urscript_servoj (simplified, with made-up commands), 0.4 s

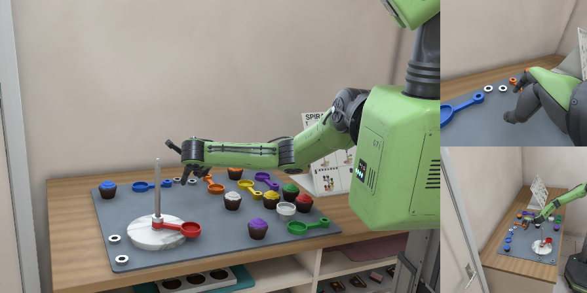R joints 5 52 88 -102 131, 391 -636 81, 25 -42 -87, -68 -72 15, 34, tips 15 13 124, 15 80 126, 6 44 74, -10 40 66. Torso joints 751. Base. Camera 525 698 671, -16 -93 -34, -99 15 5
servoj([0.0851, 0.9148, 1.5308, -1.7875, 2.2901])
rq_move(166)
set_thumb([0.015, 0.013, 0.124])
set_index([0.015, 0.080, 0.126])
set_middle([0.006, 0.044, 0.074])
set_ring([-0.010, 0.040, 0.066])
set_torso([0.751])
set_base([0.000, 0.000, 0.0000])

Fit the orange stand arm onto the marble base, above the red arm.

rq_move(165)
set_base([0.079, -0.005, -0.1266])
